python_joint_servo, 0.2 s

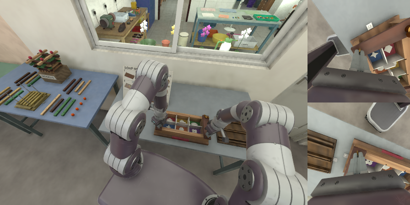R joints -9 31 37 84 0 28 -40, 453 -130 106, -1 0 -100, -75 66 0, 3. L joints -1 23 34 112 0 11 -111, 358 184 107, -1 0 -100, 93 -38 -1, 3. Torso joints 824. Base. Camera 8 36 836, 55 30 -78, 47 -88 0
right.servo_j([-0.150, 0.536, 0.650, 1.473, 0.001, 0.487, -0.698])
right.gripper.move(0.003)
left.servo_j([-0.016, 0.406, 0.599, 1.955, -0.004, 0.186, -1.935])
left.gripper.move(0.003)
torso.move(0.824)
base.move(0.000, 0.000, 0.000)

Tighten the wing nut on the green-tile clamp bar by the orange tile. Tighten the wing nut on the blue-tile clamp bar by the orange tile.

right.servo_j([-0.148, 0.532, 0.653, 1.476, 0.008, 0.478, -0.690])
right.gripper.move(0.018)
left.servo_j([-0.016, 0.408, 0.597, 1.953, -0.006, 0.190, -1.958])
left.gripper.move(0.018)
